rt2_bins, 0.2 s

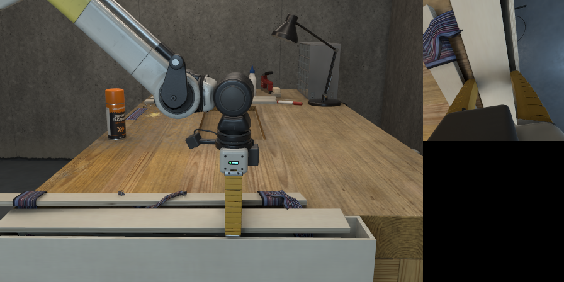R 731 -47 103, 0 7 -100, 0 -100 -7, 78. Camera 723 -872 478, -4 97 -24, 100 4 0

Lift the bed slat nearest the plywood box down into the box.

0 128 125 128 128 128 127 99
